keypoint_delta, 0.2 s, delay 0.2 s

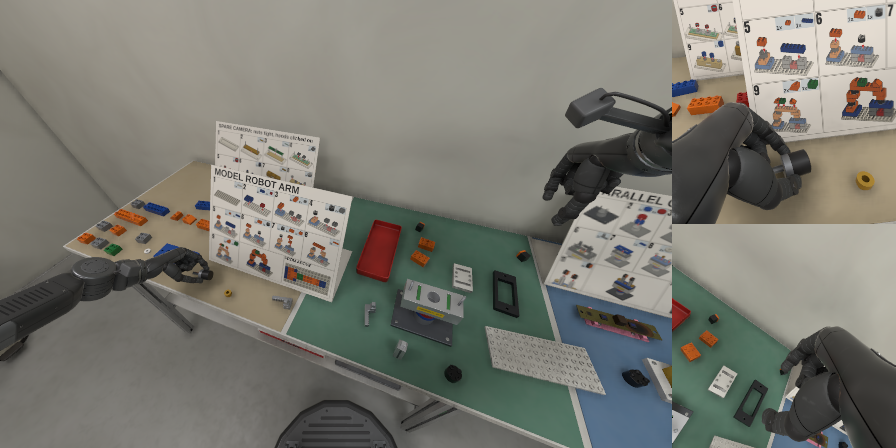R 359 255 298, 0 100 0, 34 0 94, 30, tips 15 16 124, 15 78 126, 7 43 74, -10 40 66, -22 39 59. L -384 584 383, 55 83 4, -14 13 -98, 12, tips 15 -27 124, 15 -64 125, 7 -44 67, -10 -40 59, -21 -39 54. Base. Head 0 45. Camera 1469, 0 71 71, 100 0 0

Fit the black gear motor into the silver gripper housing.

R500500500499500495502500504t500500500i500500500m500500500r500500500l500500500 L558425480470516536476512509t503477492i504520493m500500497r500499499l500499498 B500500500 E500500
